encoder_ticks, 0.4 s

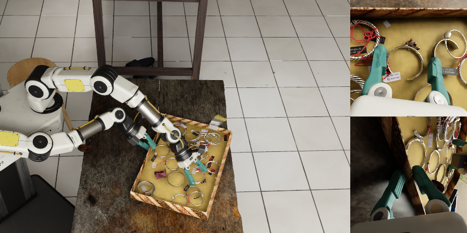R joints -37 108 104 48 22 -66 -20, 445 374 24, 68 31 -66, 61 27 75, 12. L joints 26 64 6 67 -123 -11 -74, 673 395 22, 70 6 -71, 9 -100 0, 66. Torso joints 625. Camera 1279 -539 1487, -43 54 -72, 75 66 5
1624,3280,3233,2599,2301,1297,1823,12,2349,2779,2112,2811,651,1918,1208,66,625

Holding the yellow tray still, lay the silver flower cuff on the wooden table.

1623,3280,3230,2596,2294,1302,1830,0,2355,2797,2121,2799,655,1925,1197,66,625
